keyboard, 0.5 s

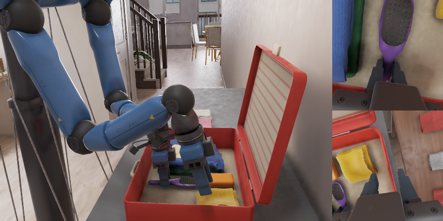R 79 413 636, 27 96 -5, -18 1 -98, 42. L -26 551 879, 9 100 -1, -11 0 -99, 21. Base. Camera 574, -1 32 95, 100 4 0

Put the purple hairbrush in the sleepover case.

L> f3 x6
